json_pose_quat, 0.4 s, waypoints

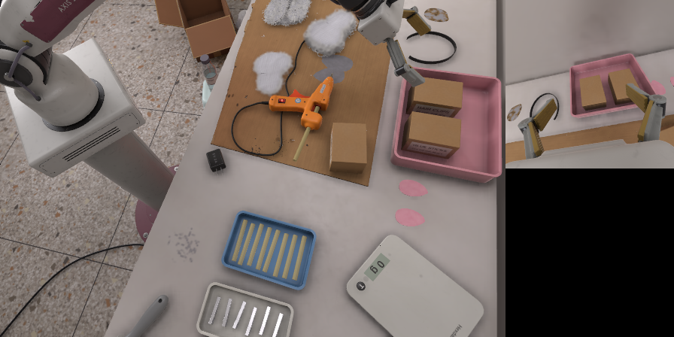R 759 -428 167, 49 -59 -64, -77 -63 0, 144. Camera 213 -686 721, 13 41 -90, 83 -54 -13
{"arm": {"position": [0.759, -0.428, 0.167], "rotation": [0.181, 0.818, -0.388, 0.383], "gripper": 0.144}}

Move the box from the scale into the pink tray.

{"done": true}
